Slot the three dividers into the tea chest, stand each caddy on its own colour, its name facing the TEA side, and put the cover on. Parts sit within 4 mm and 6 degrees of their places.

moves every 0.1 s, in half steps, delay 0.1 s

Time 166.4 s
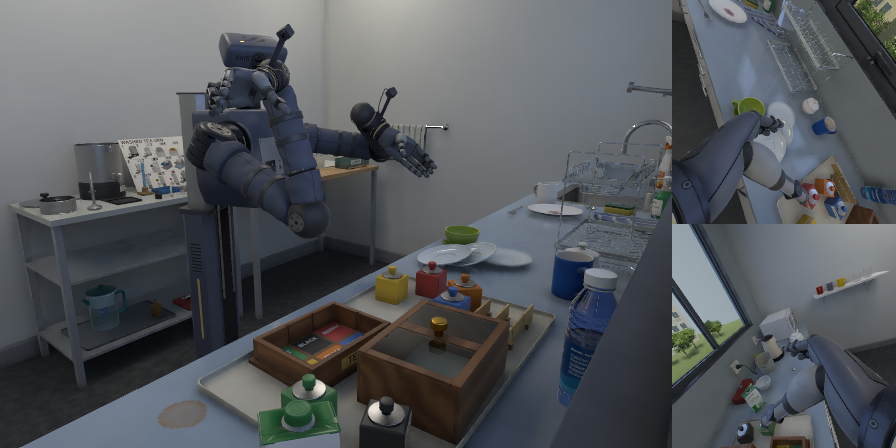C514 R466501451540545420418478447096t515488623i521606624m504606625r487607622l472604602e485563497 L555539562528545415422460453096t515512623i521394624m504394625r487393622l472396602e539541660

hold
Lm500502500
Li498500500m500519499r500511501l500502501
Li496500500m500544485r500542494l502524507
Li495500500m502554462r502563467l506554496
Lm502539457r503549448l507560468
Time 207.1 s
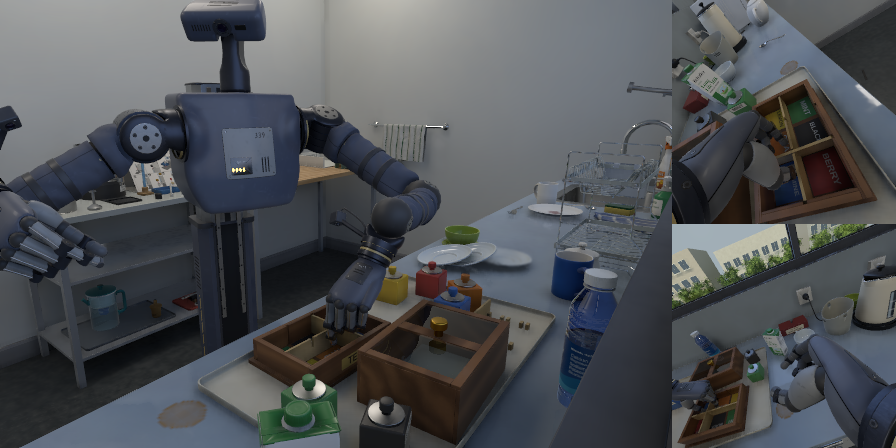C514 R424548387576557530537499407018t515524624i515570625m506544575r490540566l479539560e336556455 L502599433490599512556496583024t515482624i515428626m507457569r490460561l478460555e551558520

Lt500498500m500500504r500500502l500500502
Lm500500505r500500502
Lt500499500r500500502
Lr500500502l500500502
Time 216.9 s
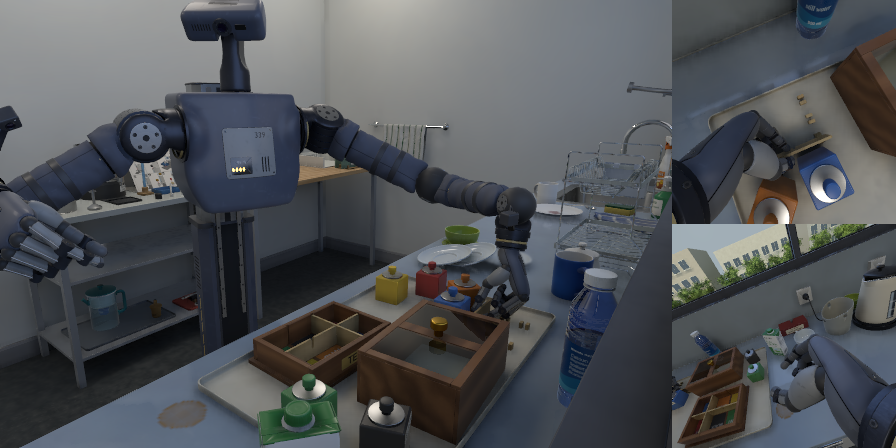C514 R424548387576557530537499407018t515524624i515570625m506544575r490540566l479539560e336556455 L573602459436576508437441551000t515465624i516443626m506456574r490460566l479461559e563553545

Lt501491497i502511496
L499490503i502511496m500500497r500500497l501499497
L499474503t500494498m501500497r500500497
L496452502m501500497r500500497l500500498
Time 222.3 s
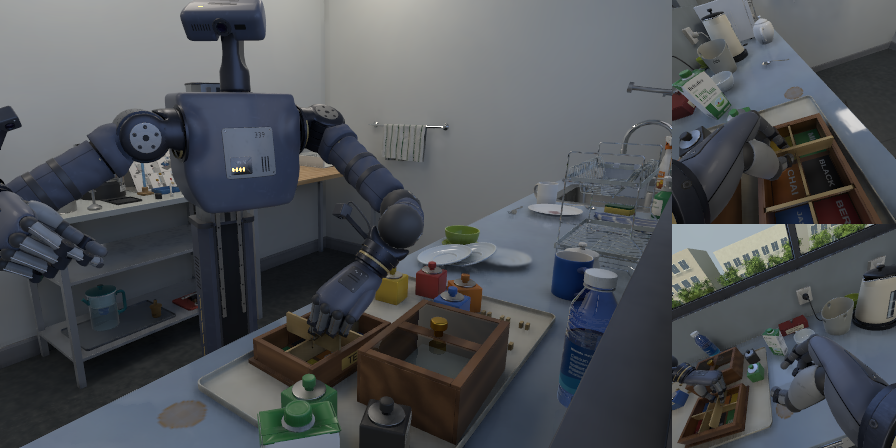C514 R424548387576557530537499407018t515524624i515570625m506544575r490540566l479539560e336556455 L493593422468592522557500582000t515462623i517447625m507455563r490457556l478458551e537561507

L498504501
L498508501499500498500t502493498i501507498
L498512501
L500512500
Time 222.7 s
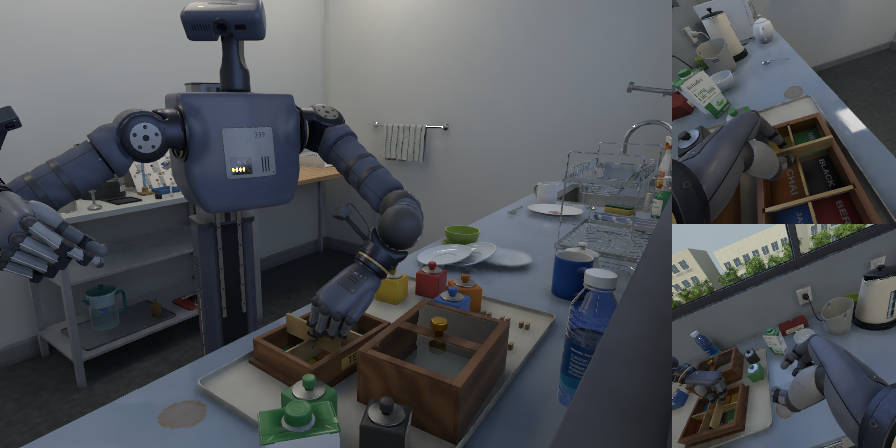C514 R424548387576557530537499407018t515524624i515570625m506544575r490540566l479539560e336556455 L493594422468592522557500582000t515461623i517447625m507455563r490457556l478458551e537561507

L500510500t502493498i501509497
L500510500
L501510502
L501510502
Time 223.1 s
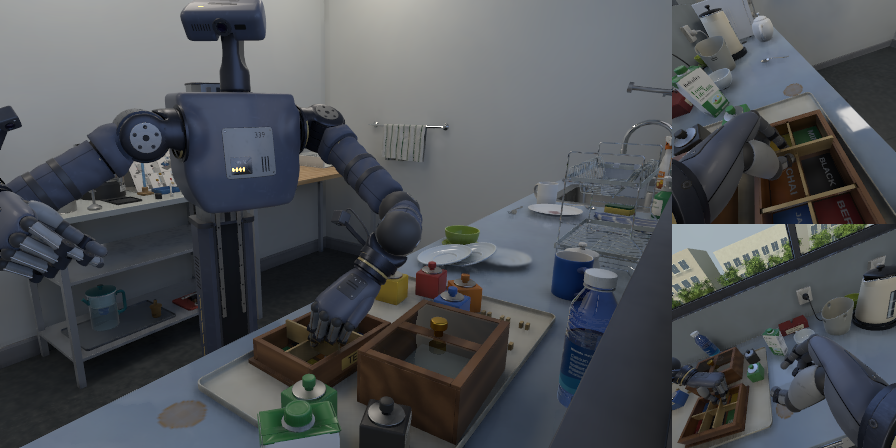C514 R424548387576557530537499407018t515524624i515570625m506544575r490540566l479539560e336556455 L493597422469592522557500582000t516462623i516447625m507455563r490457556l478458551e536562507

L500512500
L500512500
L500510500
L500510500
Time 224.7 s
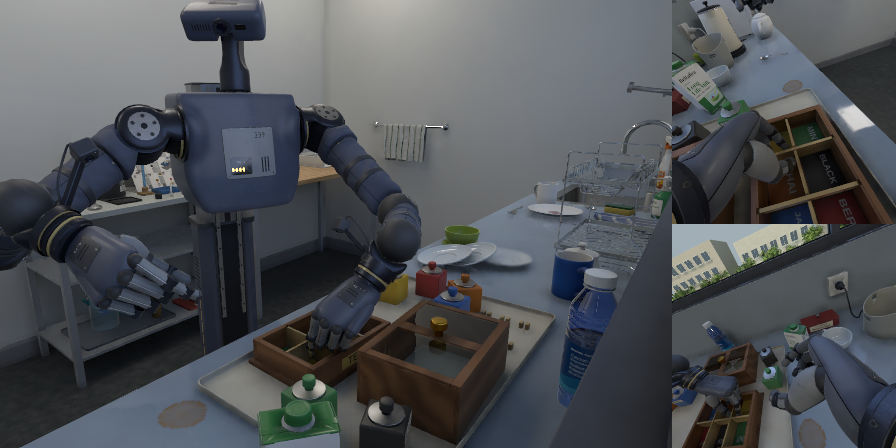C514 R456558385571556542551500414026t515518624i515575625m506544575r490540566l479539560e354560440 L493599422469592522557500582007t515470624i516439626m507455564r490458557l478459552e536563507

R621554491500482500500 L501438502502492504500m500502505r500501503e519478498
R616560489500482500500 L504422505504488505500m500500507r500499504l501503504e527472501
R601568491500484500500 L512406508505480506500l501502503
R581572494500488500500 L519394513505470511500r500499503l501501503
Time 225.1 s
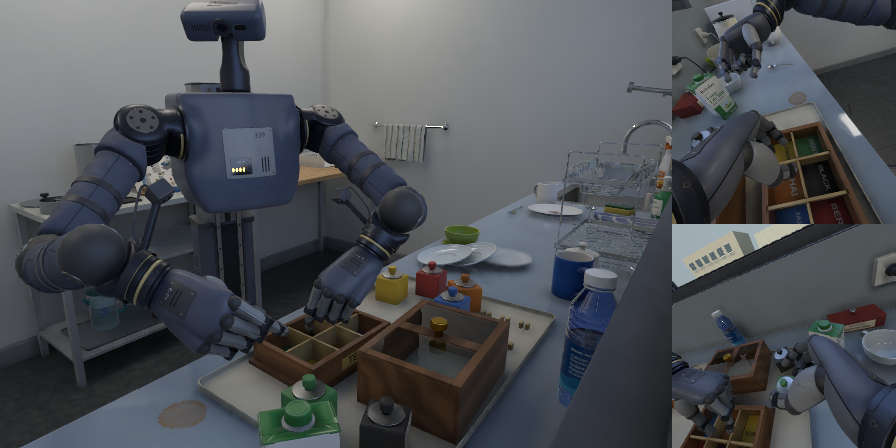C514 R482570383564556552563500422026t515518624i515575625m506544575r490540566l479539560e379566432 L493584422465591521551500586017t515476625i515430626m507457572r490459562l478461557e540559507

R548562498500494500500 L530394524506466513500m499499502r500500502
R521546502500498500500 L539402533506464513500
R504524500 L550416543505462515500m500500501r500501501l500500501
L562428549506460517500r500501501
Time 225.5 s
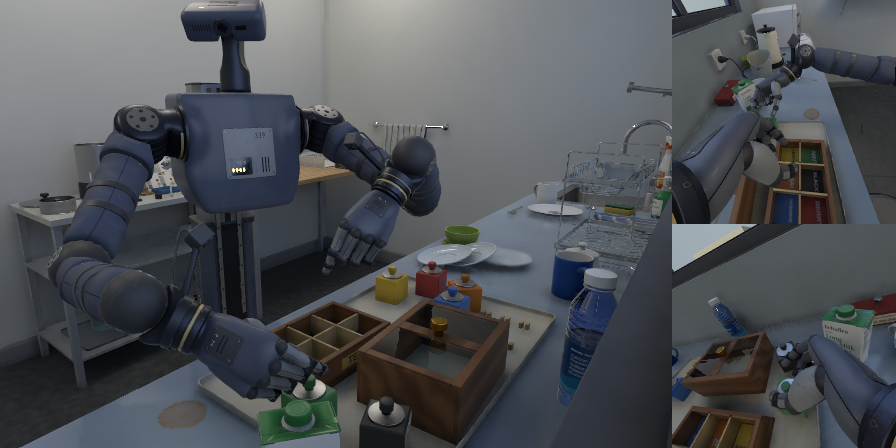C514 R491582383562556556567501426026t515518624i515575625m506544575r490540566l479539560e392569432 L500562428452587513527500596018t515476625i515430626m506456574r490459565l479461559e548554513

R500500500 L571444556504460518500
L576458562501460517500
L579470567501458517500
L580480569501458517500
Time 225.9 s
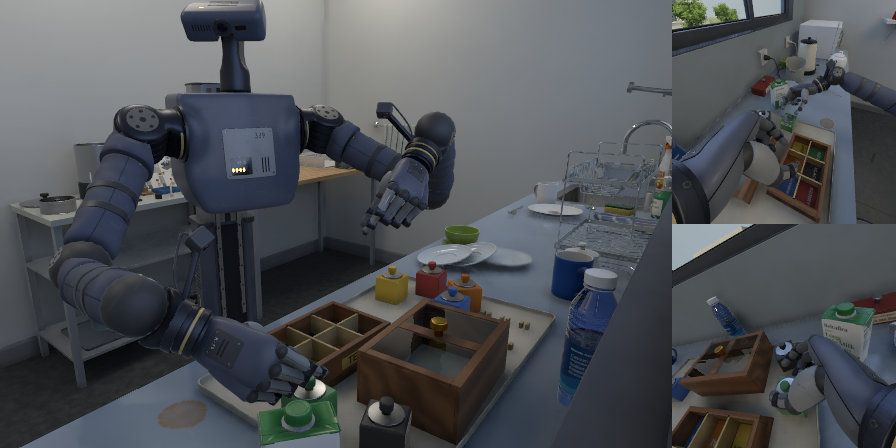C514 R491583382562556555566500425026t515518624i515575625m506544575r490540566l479539560e392569433 L516550440439579497496500600018t515476625i515430626m506457574r490460566l479461560e559554530

L582490568498460516500e528498619
L582498568497460517500
L582500570494460516500
L583502572494462516500
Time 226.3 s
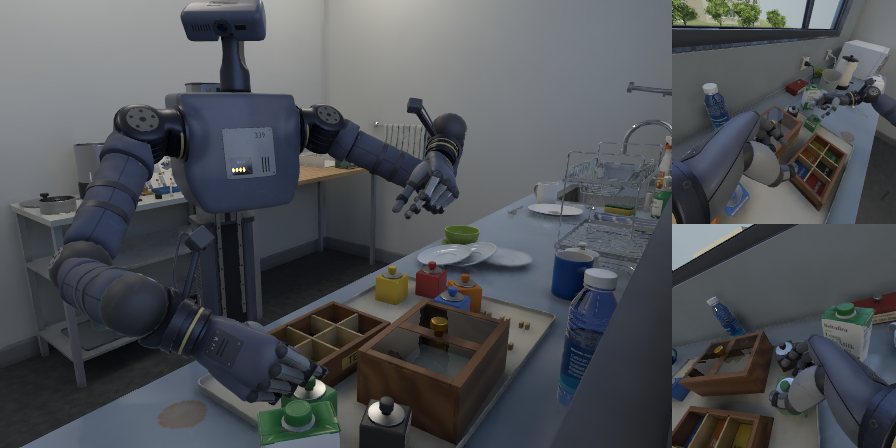C514 R491583382562556555566500425026t515518624i515575625m506544575r490540566l479539560e392569433 L534548454434571475464500593018t515476625i515430626m506457574r490460566l479461560e564554556

L584502574493462514500
L582502570494464511500
L569502561495472509500
L555502550494480507500e487432583
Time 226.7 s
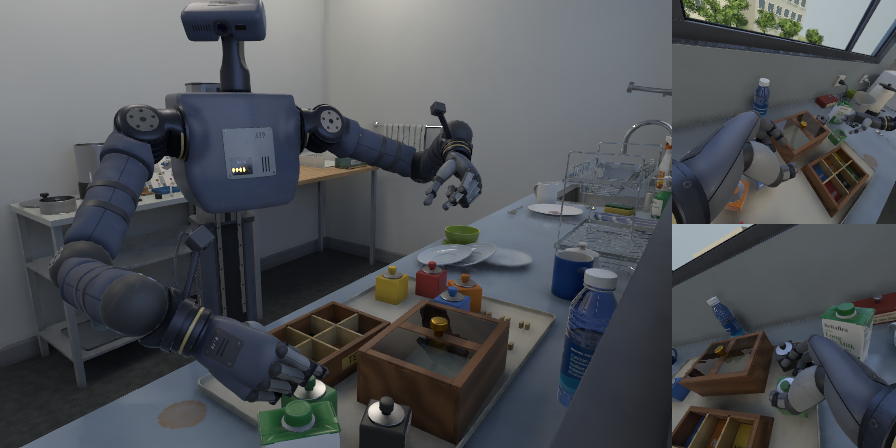C514 R491583383562556555566500425026t515518624i515575625m506544575r490540566l479539560e392569433 L552548469438563453440500580018t515476625i515430626m506457574r490460566l479461560e563547585

L549502541496484506500e485448564
L545502537498486505500e481484546
L540502535497488503500e478516530
L526502523498492501500e484520518
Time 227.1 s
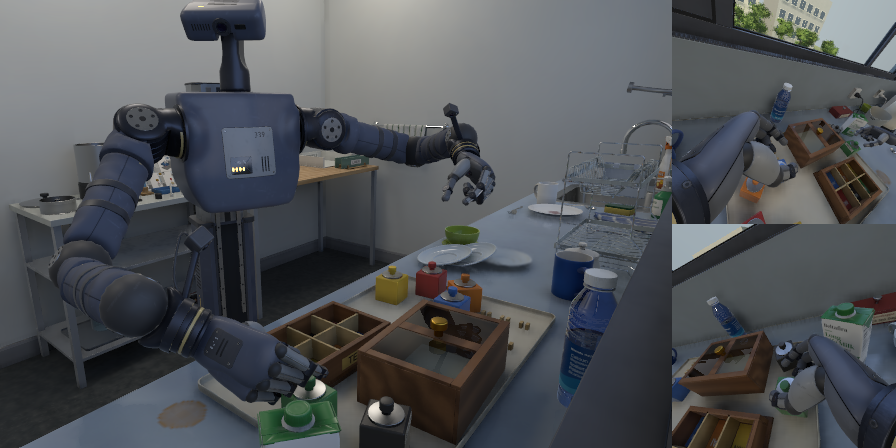C514 R491583382562556555566500425026t515518624i515575625m506544575r490540566l479539560e392569433 L564548479442558443430500571018t515476625i515430626m506457574r490460566l479461560e558539601

L510502508
L500500500500500500500
hold
Rt501503500i500499500
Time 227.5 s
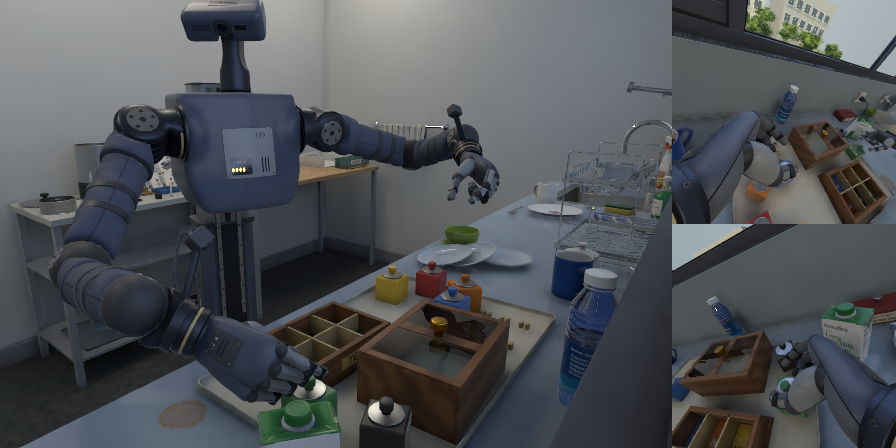C514 R491583382562556555566500425026t515518624i515575625m506544575r490540566l479539560e392569433 L565548480442558442429500570018t515476625i515430626m506457574r490460566l479461560e558540601

R500508500t501505500i500496500
R500518500499498498500t500505500
R500526500t500504500i500496500
R500530500t500503500i500496500
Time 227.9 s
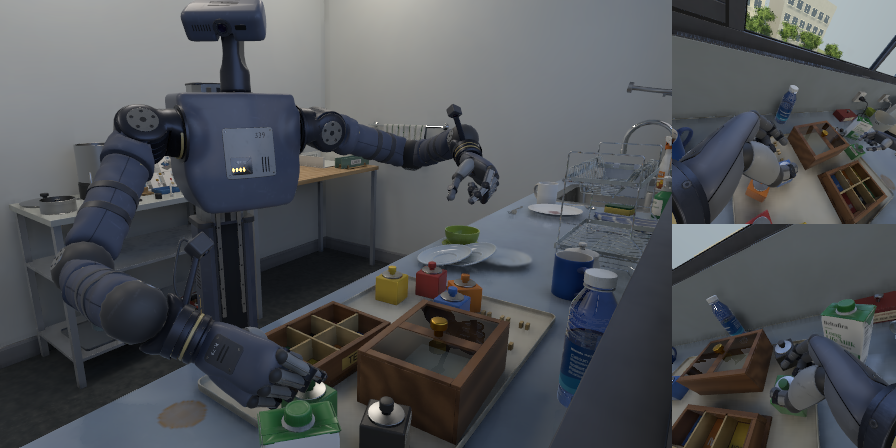C514 R491585382562555556567500426020t515523624i515572625m506544575r490540566l479539560e393570433 L565548480442558442429500570018t515476625i515430626m506457574r490460566l479461560e558540601

R500526500t500503500i500496500
R500516500t500503500i500496500
R500506500t500503500i500496500
Rt500504500i500496500
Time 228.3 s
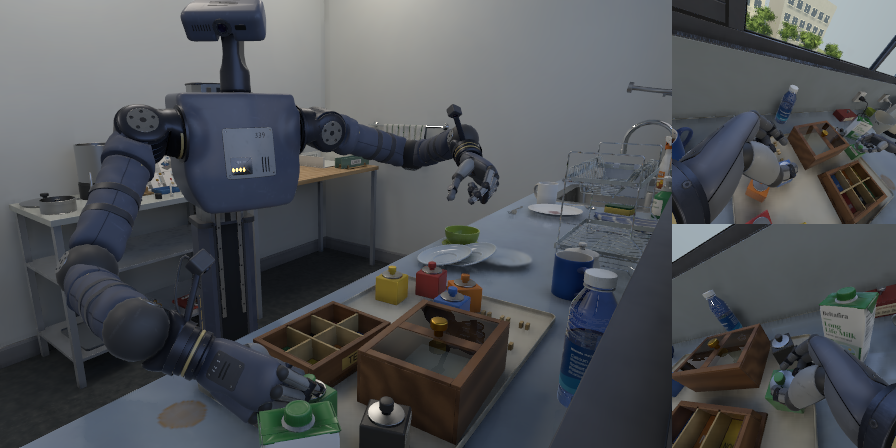C514 R491590382562555556567500426014t515526624i516567625m506544575r490540566l479539560e394571434 L565548480442558442429500570018t515476625i515430626m506457574r490460566l479461560e558540601

Ri500496500
Rt500504500i500496500
Rt500504500i500496500
Ri500496500
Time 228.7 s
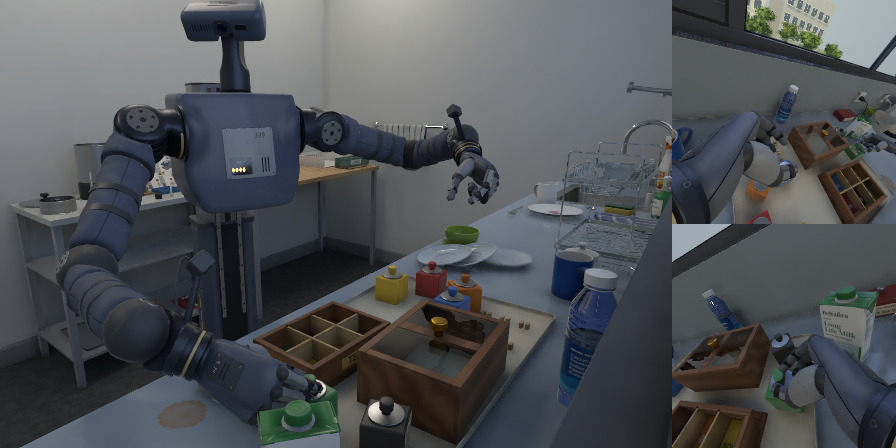C514 R491590382562555556567500426007t516531624i516562625m506544575r490540566l479539560e394571434 L565548480442558442429500570018t515476625i515430626m506457574r490460566l479461560e558540601

Rt499500500i500499500
Rt500504499i501496499m500500499l500500499
R500488500t500508497i501492497m500500497r500500498l501500497
R498470501t501511496i502489496r500500497
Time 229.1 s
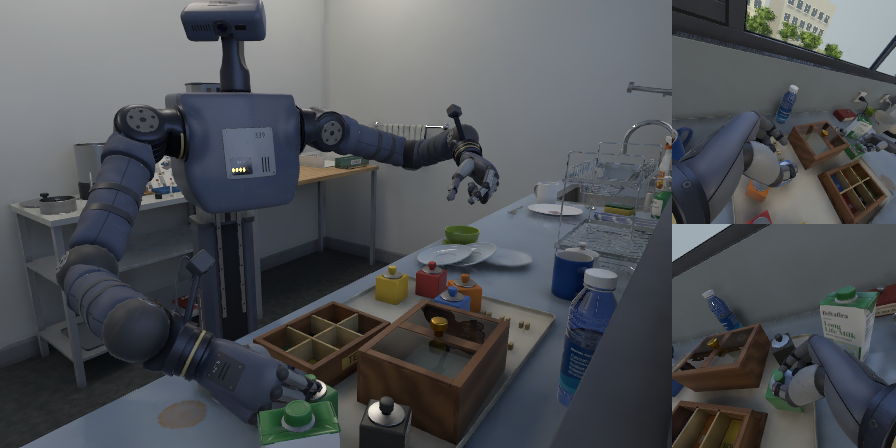C514 R491590382562555556567500426006t515531624i516561625m506544574r490540566l478539559e394571434 L565548480442558442429500570018t515476625i515430626m506457574r490460566l479461560e558540601

R496454506498512501500t501510497m500500497r500500497l501501497
R494448511500526500500t501511497i501490497m500500497r500500497l501500497
R489450529500538500500t502511497m500500497r500500497l500500498
R485456544500548500500m500500497r500500497l500500498
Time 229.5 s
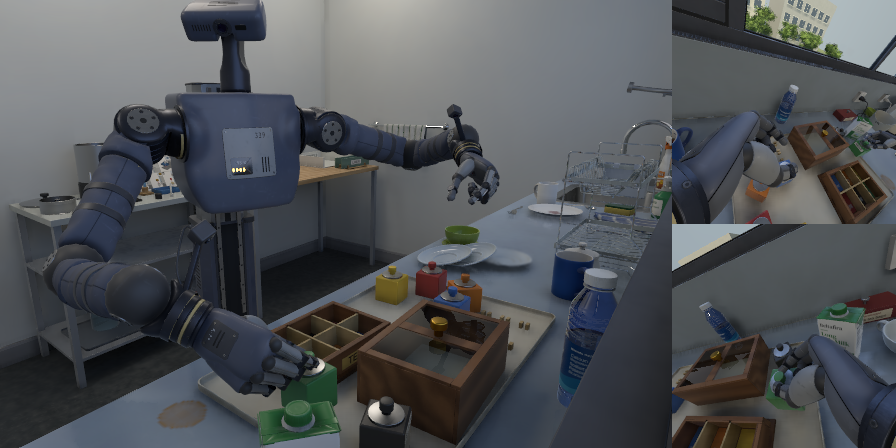C514 R490580384568556547557500418005t515532624i516560625m507544570r490540562l479539555e388571435 L565548480442558442429500570018t515476625i515430626m506457574r490460566l479461560e558540601

R484466556502552499500
R486476561501554497500m500500497r500501497l500501498
R488484560499554498500
R486490557501556497500m500500497l500501498
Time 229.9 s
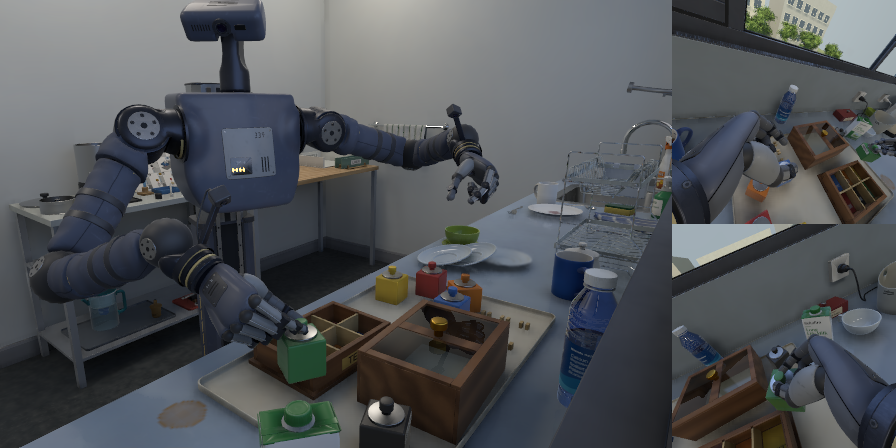C514 R487574395581556517521499402005t515532624i516560625m507544567r490540558l479540553e376577443 L565548480442558442429500570018t515476625i515430626m506457574r490460566l479461560e558540601

R485494555502556499500
R485498555500556500500m500501497r500501499l500501499
R486500557500556500500
R487502559503556501500e572536573
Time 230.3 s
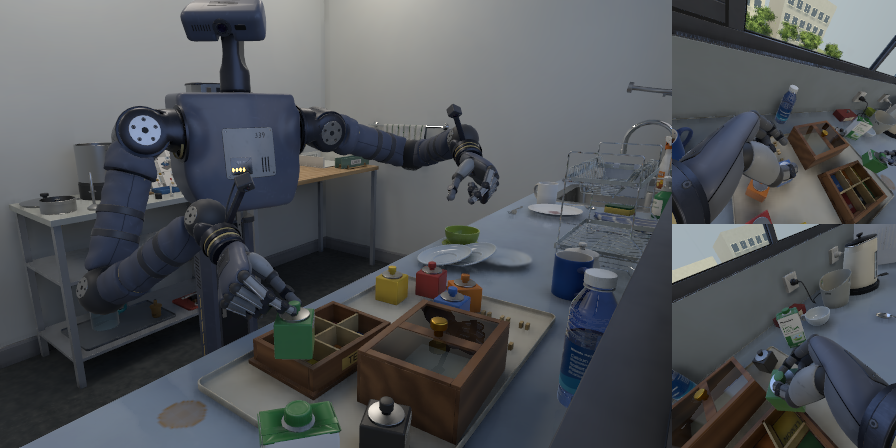C514 R483573406581555482479499402005t515533624i516560625m507545563r490541557l478541552e385591461 L565548480442558442429500570018t515476625i515430626m506457574r490460566l479461560e558540601

R489502562503556501500r499501499e562518544
R490504564503556501500e554508522
R490508560500550500500e553506524
R490514555501542502500e550508537
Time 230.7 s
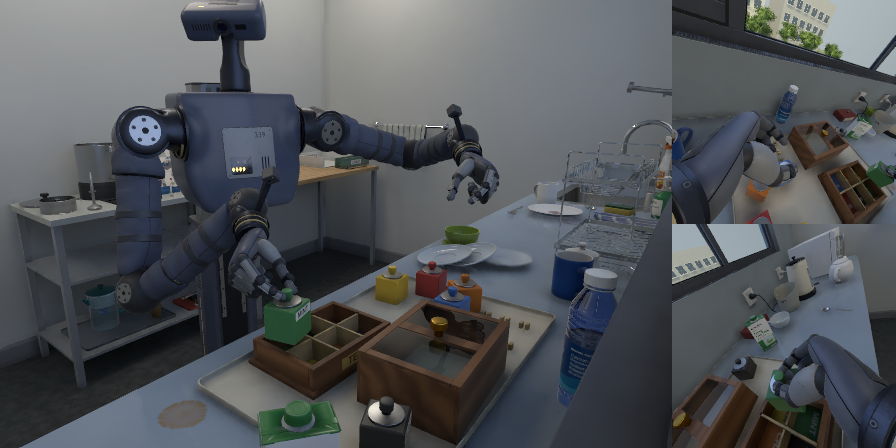C514 R479573419566555448438500422005t515533624i516560625m507545563r490542556l478542551e400597473 L565548480442558442429500570018t515476625i515430626m506457574r490460566l479461560e558540601

R494520540503530501500
R498524521501516502500
R501518508501506502500
R501508502
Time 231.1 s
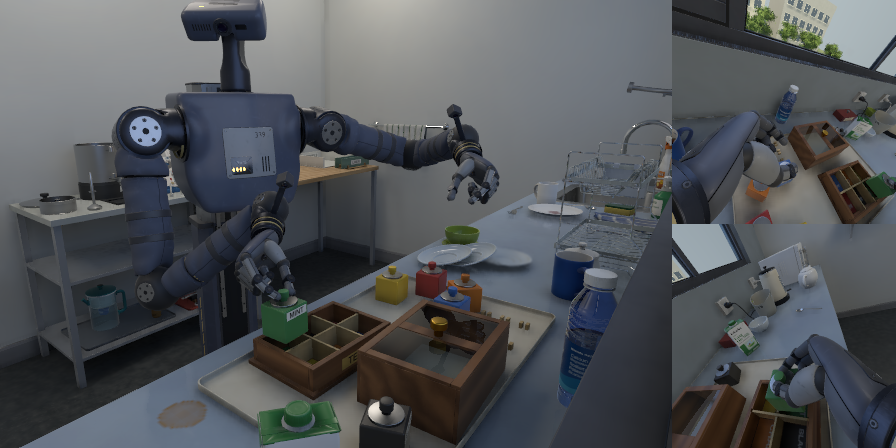C514 R478577424557555439427500431005t515533624i516560625m507545563r490542556l478542551e404598479 L565548480442558442429500570018t515476625i515430626m506457574r490460566l479461560e558540601

hold
hold
R500500500
R500502500500504500500
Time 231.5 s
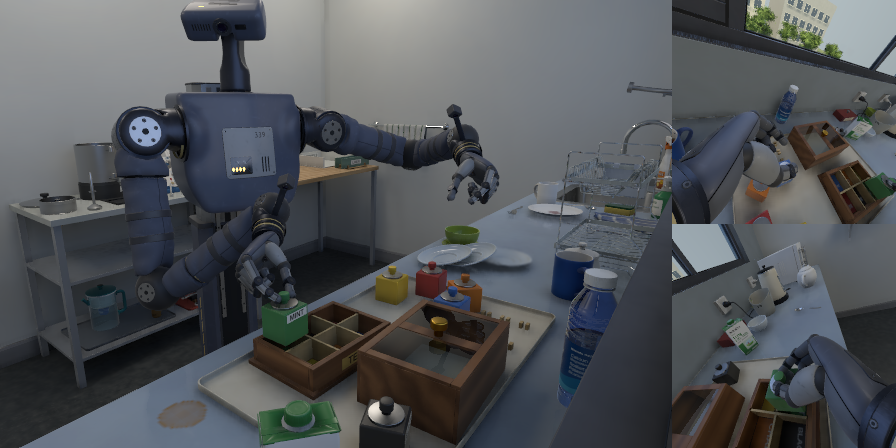C514 R478577425557555439427500432005t515533624i516560625m507545563r490542556l478542551e404598479 L565548480442558442429500570018t515476625i515430626m506457574r490460566l479461560e558540601

R500504500501506502500
R501508502501506502500
R501510502
R501510502
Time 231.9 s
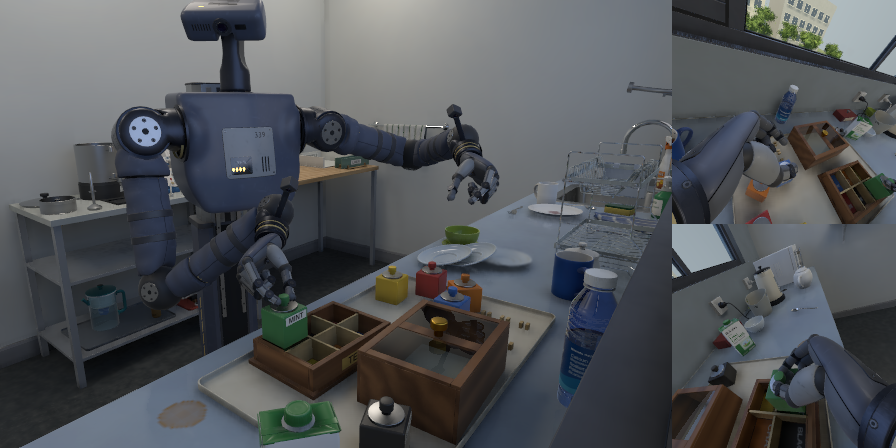C514 R478579425554556437424499434005t515533624i516560625m507545563r490542556l478542551e406598480 L565548480442558442429500570018t515476625i515430626m506457574r490460566l479461560e558540601

R500510500
R500510500
R500510500
R500510500
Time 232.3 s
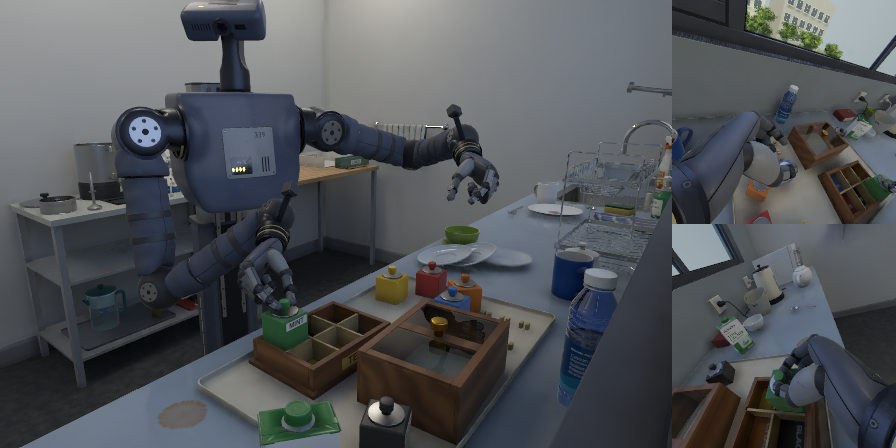C514 R478581425554556437424500434005t515533624i516560625m507545563r490542556l478542551e405598481 L565548480442558442429500570018t515476625i515430626m506457574r490460566l479461560e558540601

R498510501
R498508501
R500508500
R500510500
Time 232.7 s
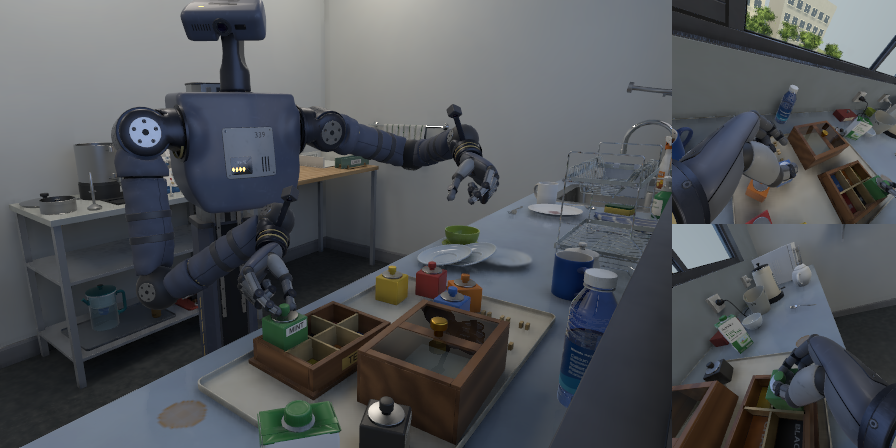C514 R478583425554556437424500435005t515533624i516560625m507545563r490542556l478542551e404599482 L565548480442558442429500570018t515476625i515430626m506457574r490460566l479461560e558540601

R500510500
R498510501
R498510501e491500495
R500510500
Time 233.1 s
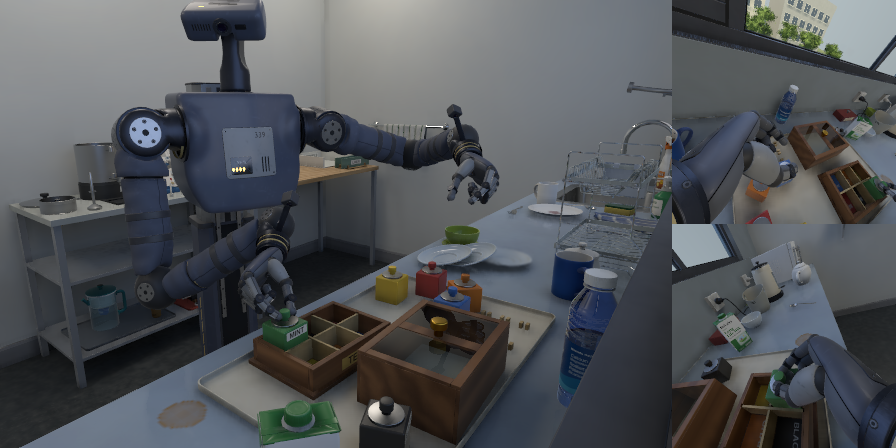C514 R478586425554556437424500434005t515533624i516560625m507545563r490542556l478542551e403599482 L565548480442558442429500570018t515476625i515430626m506457574r490460566l479461560e558540601

R500510500
R500510500
R500508500t502510498r500501500
hold
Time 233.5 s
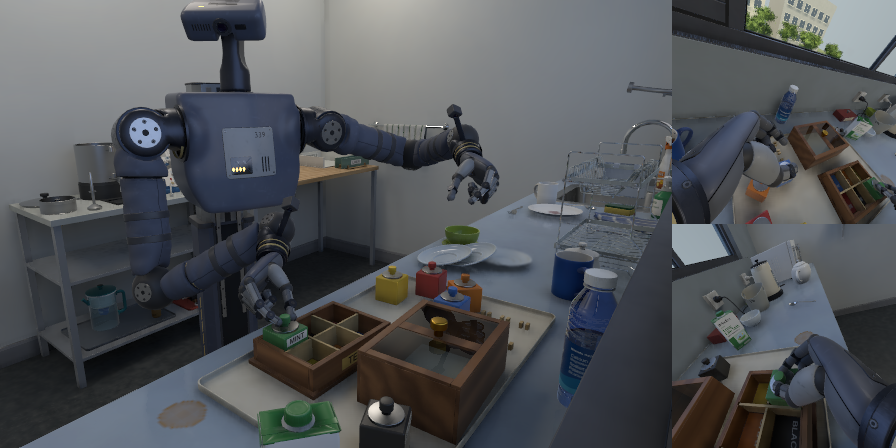C514 R478588425554556437424500435005t515533624i516560625m507545563r490542556l478542551e401599482 L565548480442558442429500570018t515476625i515430626m506457574r490460566l479461560e558540601

R498502501
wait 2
R500500500t501509497i501491497
R500498500t500504499i500496499
R500496500t500499500i500501500
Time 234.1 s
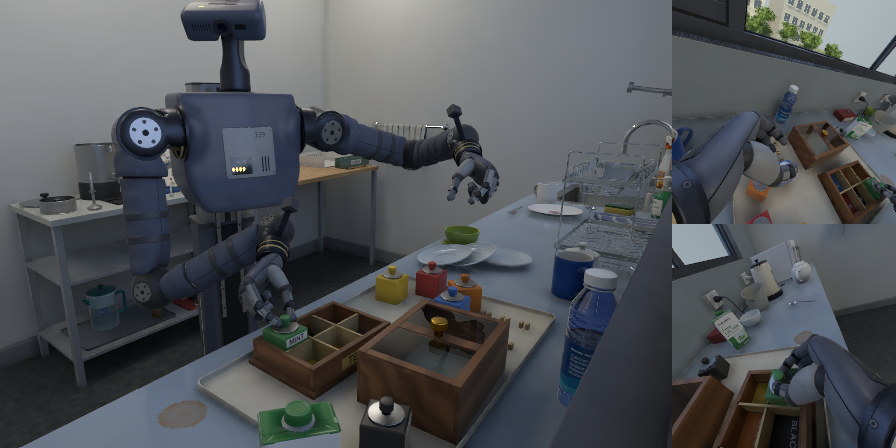C514 R478588425554556437424499434005t516532624i516560625m507545563r490543556l478542551e401599482 L565548480442558442429500570018t515476625i515430626m506457574r490460566l479461560e558540601

R500490500t500498500i500502500
R500476500500496500500t501497500i500503500
R502464504500490500500t501496500i500504500
R515464519500478500500t500490500i500510500m500499504r500499502l500499501
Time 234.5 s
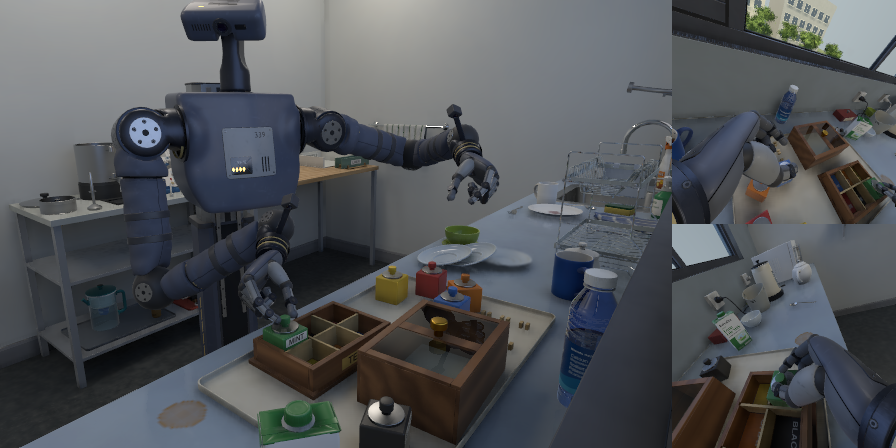C514 R478585425555556438425500434009t516530624i516563625m507545563r490543556l478542551e402599482 L565548480442558442429500570018t515476625i515430626m506457574r490460566l479461560e558540601

R529470535501464502500t499490500i499511500r500498506l501497503e488498483
R539480546501450502500m500500506r500499505l501498505e475498478
R542490549501444502500i500504500m500500506e466496478
R542496549503442501500m499500506r500500502l500500502e463492473
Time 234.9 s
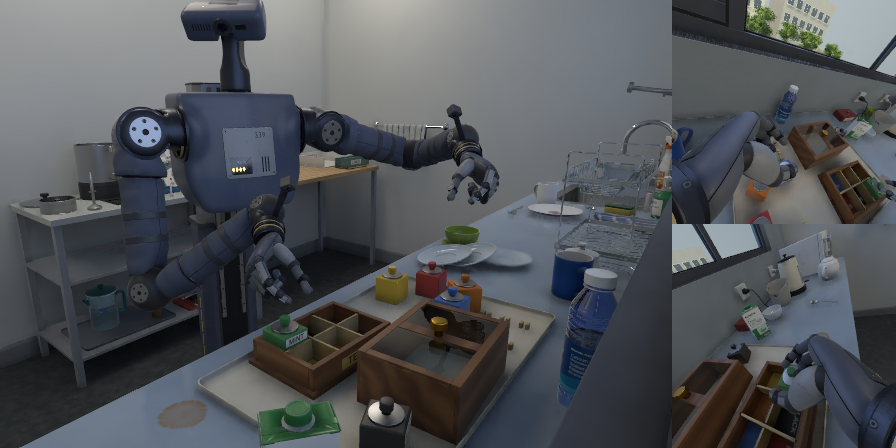C514 R484579432568557454445499417024t515520624i515574625m507544567r490541561l479539555e399598478 L565548480442558442429500570018t515476625i515430626m506457574r490460566l479461560e558540601

R543498546503440501500t500499500m499499505r500500502l500500502e461488463
R541500543501438502500r500500502e464484455
R539500542499438503500m500500501r500500502l501500502e467480447
R539498542501440502500e473474440
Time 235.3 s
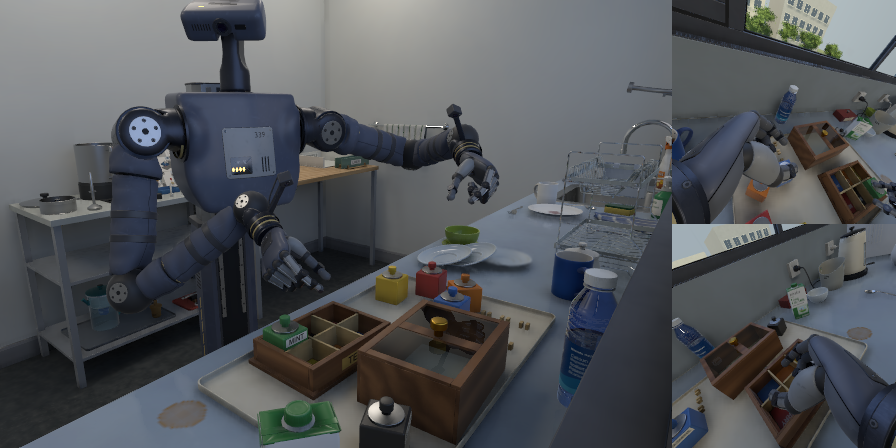C514 R494579444580559489486500401026t515519624i515576625m506543574r490541564l478539558e392596471 L565548480442558442429500570018t515476625i515430626m506457574r490460566l479461560e558540601

R541498541501440502500r500499501l500500502
R542500538499438503500r500499501l500500501
R542502538499438503500
R542500538499438503500
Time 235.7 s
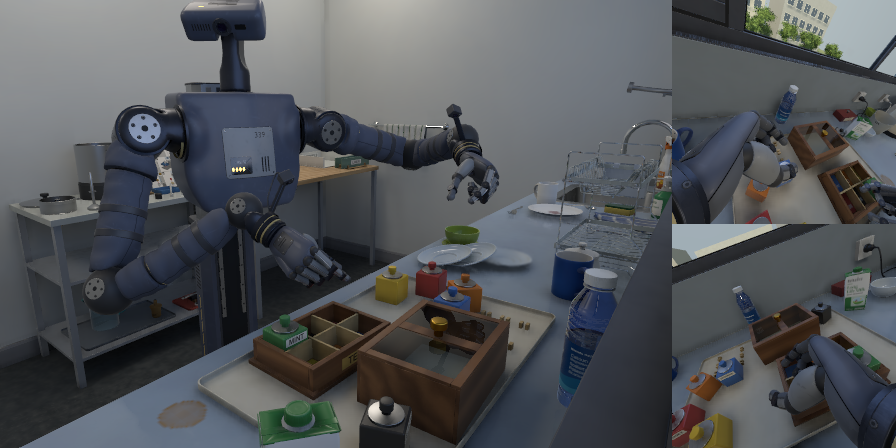C514 R503579455576560525532499405026t515518624i515576625m506543574r490540565l478539560e388590458 L565548480442558442429500570018t515476625i515430626m506457574r490460566l479461560e558540601

R544500539499438503500
R545500541499438503500
R548498542499440503500
R548498544499440503500
